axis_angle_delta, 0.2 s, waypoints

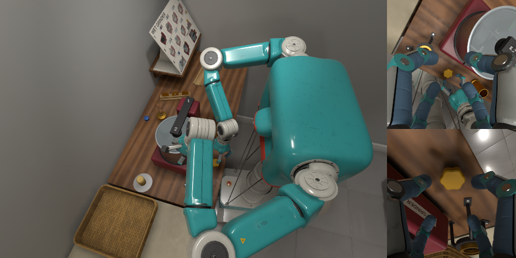R 289 22 933, 13 13 -98, -3 99 13, 65, tips 0 -39 123, 39 0 123, 0 39 123, -39 0 123. L 412 150 1200, 29 -10 -95, 89 -32 31, 46, tips 0 30 123, 30 0 123, 0 -30 123, -30 0 123. Base. Camera 305 456 1885, 11 -51 -85, -99 -13 -5

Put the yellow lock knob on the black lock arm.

right position: 0.6 0.7 -2.5; rotation: -0.75 0.65 -0.09 1.1; gripper: 4.4; thumb: 0.0 0.7 -0.1; index: -1.0 0.0 -0.2; middle: 0.0 -0.9 -0.1; ring: 1.0 0.0 -0.2
left position: 0.0 0.0 0.0; gripper: 4.6; thumb: 0.0 0.0 0.0; index: 0.0 0.0 0.0; middle: 0.0 0.0 0.0; ring: 0.0 0.0 0.0
base: 0.0 0.0 0.0
